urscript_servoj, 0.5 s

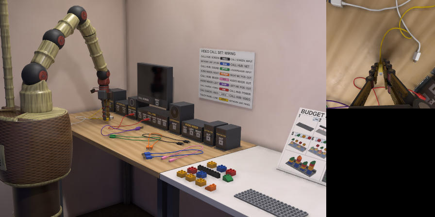R joints -17 40 5 109 -2 25 78, 568 161 845, 2 -1 -100, 86 52 1, 13. Torso joints 245. Base. Camera -859 -1937 1451, 66 72 -21, 74 -68 0
servoj([-0.2975, 0.6958, 0.0788, 1.9085, -0.0361, 0.4360, 1.3570])
rq_move(230)
set_torso([0.245])
set_base([0.000, 0.000, 0.0000])

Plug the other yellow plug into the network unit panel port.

servoj([-0.3347, 0.4921, 0.0213, 1.9562, -0.0283, 0.6579, 1.7010])
rq_move(255)
